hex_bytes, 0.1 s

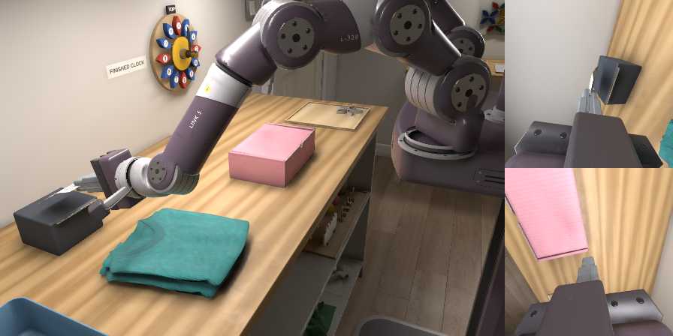R 32 306 1161, -12 99 6, -90 -13 42, 0. L -324 346 675, -85 28 44, 25 96 -13, 0. Base. Camera 492, -1 43 90, 100 3 0

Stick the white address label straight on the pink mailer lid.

800800800800800800FFF800800800800800800FFE800800800
